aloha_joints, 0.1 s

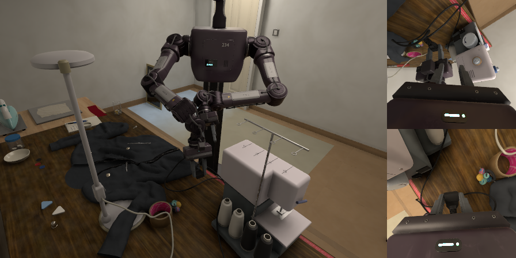R joints 60 20 -67 64 -67 -33 -83, 617 -80 114, 27 12 -95, 34 -94 -2, 36. L joints 55 13 -92 99 22 -96 57, 526 -41 221, 78 18 -60, 0 96 29, 37. Torso joints 796. Camera 1312 -90 724, -87 -2 -50, -4 100 2
[0.959, 0.231, -1.612, 1.725, 0.388, -1.681, 0.990, 0.34, 1.045, 0.354, -1.165, 1.120, -1.168, -0.576, -1.452, 0.32, 0.796]

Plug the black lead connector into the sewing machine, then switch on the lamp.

[0.901, 0.133, -1.657, 1.572, 0.512, -1.610, 1.188, 0.34, 1.028, 0.362, -1.142, 1.154, -1.165, -0.580, -1.397, 0.23, 0.796]
